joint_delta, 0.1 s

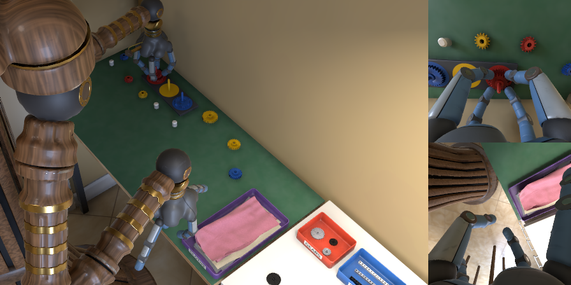R joints -53 -37 27 135 19 -99 91, 299 -213 974, -1 5 -100, 54 -84 -5, 28, tips 0 -24 179, 146 0 157, 0 24 179, -146 0 158. L joints 61 14 -33 75 7 -87 -57, 523 555 825, 0 0 -100, -88 47 0, 42, tips 0 30 179, 30 0 179, -1 -32 179, -31 0 179. Torso joints 623. Base. Camera 21 -1018 2297, 29 59 -75, 91 -41 3

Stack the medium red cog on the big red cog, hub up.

Rt500500500i500500500m500500500r500500500 L500500500500500500500513t500509500i508500500m500492500r492500500 B500500500
